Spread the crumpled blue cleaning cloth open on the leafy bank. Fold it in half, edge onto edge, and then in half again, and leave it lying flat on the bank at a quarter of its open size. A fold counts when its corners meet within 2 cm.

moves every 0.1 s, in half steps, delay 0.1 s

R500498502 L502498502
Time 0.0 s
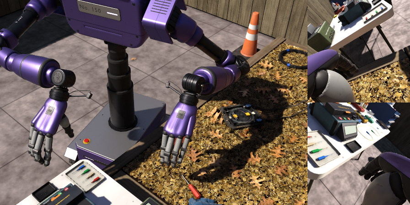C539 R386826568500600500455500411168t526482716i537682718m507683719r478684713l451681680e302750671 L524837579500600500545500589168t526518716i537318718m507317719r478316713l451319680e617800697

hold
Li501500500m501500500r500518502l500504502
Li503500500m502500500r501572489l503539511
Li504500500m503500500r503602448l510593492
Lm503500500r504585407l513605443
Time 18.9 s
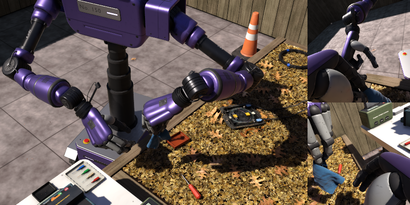C539 R468830589574562528520519404057t526540718i541624719m511624719r483570616l463569604e316789682 L504803577502599514600498498000t526431718i542411720m511409720r482424598l461427589e618772639

R504506484506506476500 L480496508498530504500
R506504486506506476500 L482498506498530504500
R506506486504506476500 L480498508500530504500
R508506486504506478500 L480498508500530504500
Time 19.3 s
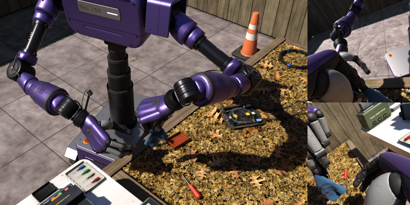C539 R470830585585544529522520404057t526540718i541624719m511624719r483570616l463569604e319799688 L499803578505599513596499470000t526431718i542411720m511409720r482424598l461427589e611770626

R506506488506506480500 L482498508500528502500
R506502490506504482500 L484498506500524502500
R504502492504504488500 L488498504500516502500e462510464
R504502496502504494500 L494498504500508502500e478498476
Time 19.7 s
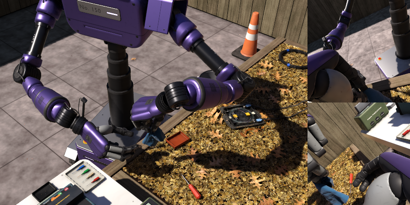C539 R471831582590531529523521405057t526540718i541624719m511624719r483570616l463569604e324805692 L496803579507599513588500453000t526431718i542411720m511409720r482424598l461427589e604772619

Le484500484
hold
hold
R500498502500500500500
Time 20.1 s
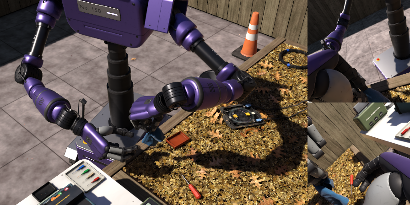C539 R472831581591530528522521405057t526540718i541624719m511624719r483570616l463569604e325806692 L496803579507599513588500452000t526431718i542411720m511409720r482424598l461427589e604770618

hold
hold
hold
hold
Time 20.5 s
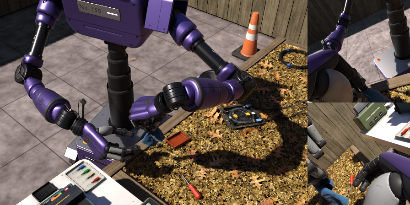C539 R472831581591530528522521405057t526540718i541624719m511624719r483570616l463569604e325806692 L496802579506599513588500452000t526431718i542411720m511409720r482424598l461427589e604770619

L502500502
L504500502
hold
hold
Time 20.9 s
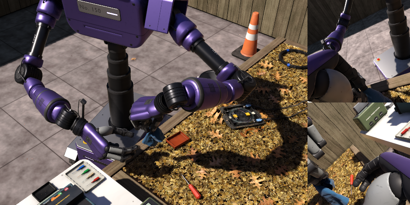C539 R472831582591530528522521405057t526540718i541624719m511624719r483570616l463569604e325806692 L496803579507599513588500452000t526431718i542411720m511409720r482424598l461427589e605770619

hold
hold
hold
hold
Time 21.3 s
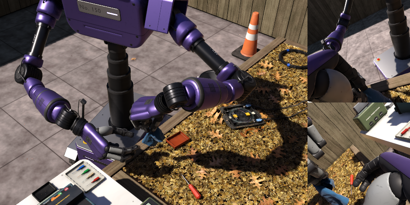C539 R472831582591530528522521405057t526540718i541624719m511624719r483570616l463569604e325806692 L496803579506599513588500452000t526431718i542411720m511409720r482424598l461427589e605770619

R508498504498498500500
R518500504498496498500
R532504504498494496500
R542508506498492496500e550504484
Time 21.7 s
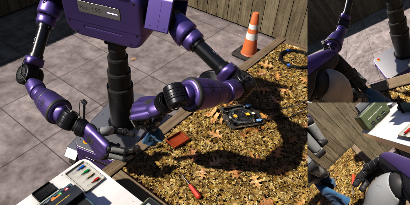C539 R474831582591529530525520405057t526540718i541624719m511624719r483570616l463569604e327806692 L496803579507599512588500452000t526431718i542411720m511409720r482424598l461427589e605770619

R550510510498492496500e544492478
R552510512498496498500e536486476
R550510514498500500500e524484478
R546512518e514482478
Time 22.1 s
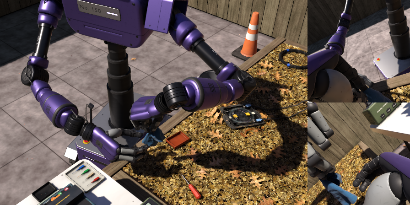C539 R485833584590526535531518407057t526540718i541624719m511624719r483570616l463569604e335805688 L496803579507599512588500452000t526431718i542411720m511409720r482424598l461427589e605770619

R544512518e512482480
R544512518e512480480
R540510518e514482480
R532510516e516490486
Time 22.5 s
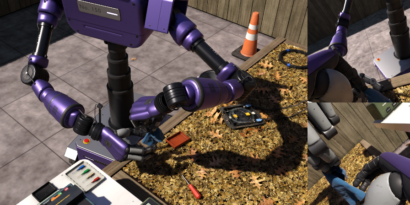C539 R495836587590527535531517407057t526540718i541624719m511624719r483570616l463569604e337801684 L496803579507599513588500452000t526431718i542411720m511409720r482424598l461427589e605770619

R522504512e518498494
R514502508e516502498
R508498506e514504500
R502498504500500500500e512506502
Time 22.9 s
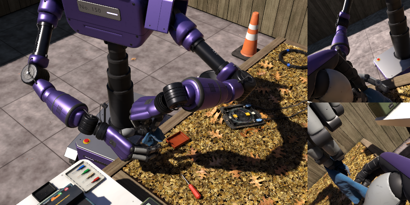C539 R499838589590527534530517406057t526540718i541624719m511624719r483570616l463569604e338800682 L496803579507599513588500452000t526431718i542411720m511409720r482424598l461427589e605770619

hold
hold
R500498502
hold
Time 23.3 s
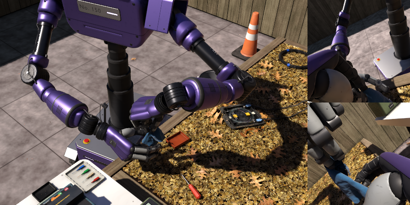C539 R499838589590527534531517406057t526540718i541624719m511624719r483570616l463569604e338799682 L496803579506599513588500452000t526431718i542411720m511409720r482424598l461427589e605770619

Rt500505500i500496500m500496500
hold
Rt500505500m500496500
Rt500504500i500496500m500496500
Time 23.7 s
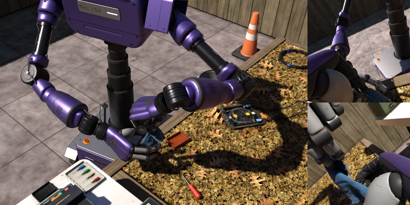C539 R499838589590527534531517406050t526544718i541620719m511620719r483570616l463569604e338799682 L496803579506599513588500452000t526431718i542411720m511409720r482424598l461427589e605770619

Rt500504500m500496500
Rt500504500i500496500m500496500
Rt500504500i500496500m500496500
Rt500504500i500496500m500496500
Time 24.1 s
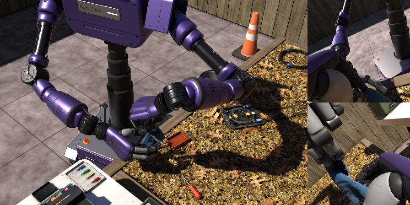C539 R499838589590527534531517406040t526549718i541616719m511615719r483570616l463569604e338799682 L496803579506599513588500452000t526431718i542411720m511409720r482424598l461427589e605770619

Rt500504500i500496500m500496500
Rt500504500i500496500m500496500
Rt500504500i500496500m500496500
Rt500504500i500496500m500496500
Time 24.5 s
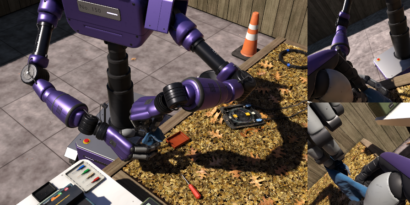C539 R499838589590527534531517406030t527554718i541610719m511610719r483570616l463569604e338799682 L496803579506599513588500452000t526431718i542411720m511409720r482424598l461427589e605770619

Rt500504500i500496500m500496500
Rt499504500i500496500m500496500
Rt499504500i500496500m500496500
Rt500504500i500496500m500496500
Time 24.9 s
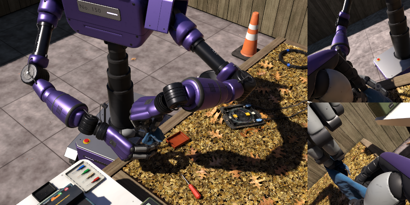C539 R499838589590527534531517406020t526559718i541605719m511605719r483570616l463569604e338799682 L496803579506599513588500452000t526431718i542411720m511409720r482424598l461427589e605770619

Rt500504500i500496500m500496500
Rt500504500i500496500m500496500
Rt500504500i500496500m500496500
Rt500504500i500496500m500496500
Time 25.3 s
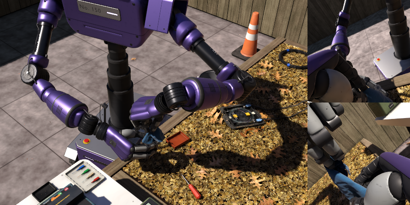C539 R499838589590527534531517406009t526565718i541600719m511599719r483570616l463569604e338799682 L496803579506599513588500452000t526431718i542411720m511409720r482424598l461427589e605770619

Rt500504500i500495500m500496500
Rt500504500i500495500m500496500
Rt500504500i500495500m500495500
Rt500505500i500495500m500495500
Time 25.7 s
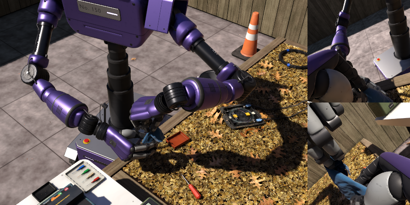C539 R499838589590527534531517406000t527569718i541595719m511595719r483570616l463569604e338799682 L496803579506599513588500452000t526431718i542411720m511409720r482424598l461427589e605770619

Rt500505500i500495500m500495500
Rt500506500i500494500m500495500
Rt500504499i499498499m500498499
Rt500512496i498494498m499494497r500501497l500500498
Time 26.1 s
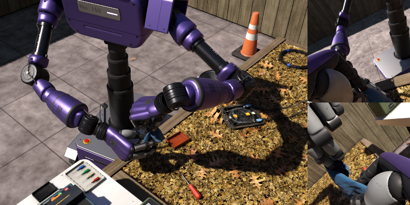C539 R499838589590527534531517406000t526569719i542591721m511592721r483570616l463569604e338799682 L496803579506599513588500452000t526431718i542411720m511409720r482424598l461427589e605770619

Rt501520493i497490496m499490495r500500495l501500495
Rt502522493i497488496m499488495r500500495
Rr500500495l501501496
Rr500501495l501501496
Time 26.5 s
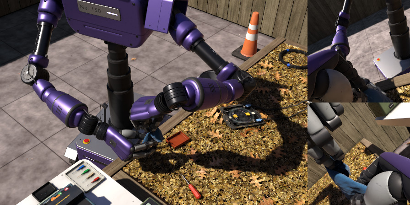C539 R499838589590527534531517406000t526570719i542590720m511592720r483570610l463569599e338799682 L496803579506599513588500452000t526431718i542411720m511409720r482424598l461427589e605770619

Rr500501495l501501496
Rr500501495l501501496
Rr499501495l500501496
Rr499501495l500501496
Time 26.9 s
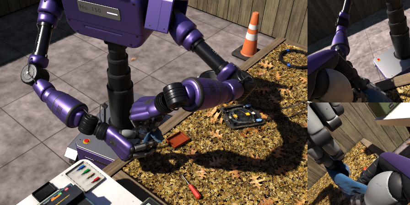C539 R499838589590527534531517406000t526570719i542590720m511592721r483571604l463571595e338799682 L496803579506599513588500452000t526431718i542411720m511409720r482424598l461427589e605770619

Rr499501496l500501496
Rr500502497l500501497
Rr500502498l500502498
Rr500503498
hold
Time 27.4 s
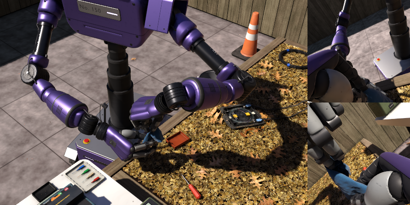C539 R499838589590527534531517406000t526570719i542590720m511592721r483574598l461574589e338799682 L496803579506599513588500452000t526431718i542411720m511409720r482424598l461427589e605770619

Rr499502499
hold
hold
hold
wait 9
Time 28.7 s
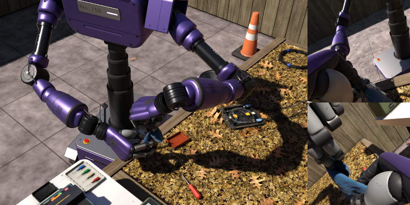C539 R499838589590527534531517406000t526570719i542590720m511592721r482575598l461574589e338799682 L496803579506599513588500452000t526431718i542411720m511409720r482424598l461427589e605770619

R500490502498500504500 L510496504
R500482502496502506500 L518494504502498498500
R500466500494504512500 L532490506506496496500
R498456502494504518500 L546488506510494494500
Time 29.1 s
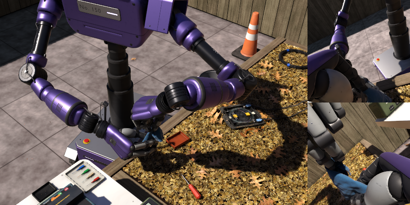C539 R499836589590529533529517406000t526570719i542590720m511592721r482575598l461574589e336797681 L498802579507599514588500453000t526431718i542411720m511409720r482424598l461427589e606769620

R496446500492504520500e468400444 L554486506512492494500e520462500
R496446502492502522500e480414456 L558484508514492494500e526446500
R498444504494502524500e492438470 L560484510514492494500e520458502
R500442504494504524500e498462484 L562484508514492494500
